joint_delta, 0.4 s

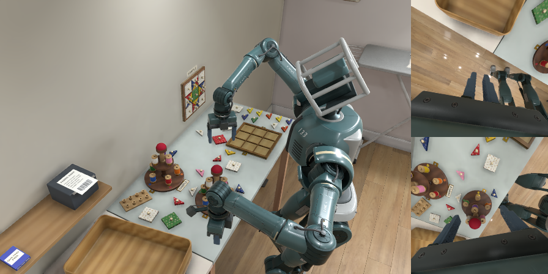R joints 135 13 -126 96 -45 70 131, 430 -42 292, 0 0 -100, -95 -32 0, 90. L joints 114 81 -104 106 -84 99 19, 390 429 246, 0 0 -100, -9 -100 0, 15. Torso joints 409. Base. Camera 316 1167 1241, 12 -78 -61, -99 -14 -1

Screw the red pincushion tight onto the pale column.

done
